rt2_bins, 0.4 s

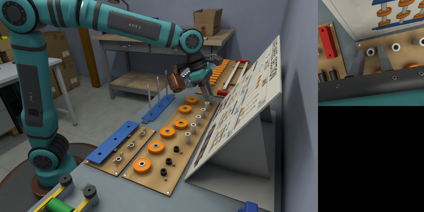R 722 295 29, 38 -1 -93, -3 -100 0, 29. Camera 869 -404 397, -41 77 -49, 90 43 -6

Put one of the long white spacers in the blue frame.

0 128 128 128 128 128 128 238
